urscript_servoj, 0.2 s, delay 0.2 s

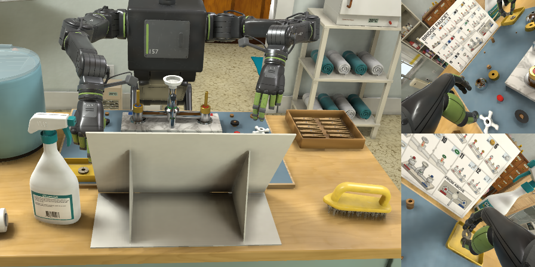R joints 102 15 -106 35 -86 57 -158, 736 -195 69, 0 0 -100, 100 -1 0, 18, tips 14 30 124, 24 62 125, 6 64 126, -10 43 56, -22 42 51. L joints 110 54 -97 91 91 -63 19, 568 258 111, 0 0 -100, -94 34 -1, 51, tips 15 -14 125, 24 -80 126, 6 -80 125, -10 -40 66, -21 -39 60. Torso joints 281. Base. Camera 1774 -72 744, -86 11 -50, 9 99 7
servoj([1.7804, 0.2669, -1.8504, 0.6106, -1.5057, 1.0004, -2.7495]) # right
rq_move(207) # right
set_thumb([0.014, 0.030, 0.124]) # right
set_index([0.024, 0.062, 0.125]) # right
set_middle([0.006, 0.064, 0.126]) # right
set_ring([-0.010, 0.043, 0.056]) # right
set_little([-0.022, 0.042, 0.051]) # right
servoj([1.9276, 0.9495, -1.6969, 1.5896, 1.5829, -1.1073, 0.3273]) # left
rq_move(120) # left
set_thumb([0.015, -0.014, 0.125]) # left
set_index([0.024, -0.080, 0.126]) # left
set_middle([0.006, -0.080, 0.125]) # left
set_ring([-0.010, -0.040, 0.066]) # left
set_little([-0.021, -0.039, 0.060]) # left
set_torso([0.281])
set_base([0.000, 0.000, 0.0000])

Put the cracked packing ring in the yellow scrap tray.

servoj([1.7521, 0.2848, -1.8628, 0.6475, -1.5250, 0.9617, -2.7186]) # right
rq_move(248) # right
set_thumb([0.014, 0.043, 0.120]) # right
set_index([0.023, 0.058, 0.124]) # right
set_middle([0.006, 0.056, 0.123]) # right
set_ring([-0.010, 0.043, 0.057]) # right
set_little([-0.021, 0.041, 0.052]) # right
servoj([1.9270, 0.9488, -1.6969, 1.5885, 1.5831, -1.1072, 0.3268]) # left
set_thumb([0.015, -0.013, 0.125]) # left
set_ring([-0.010, -0.041, 0.066]) # left
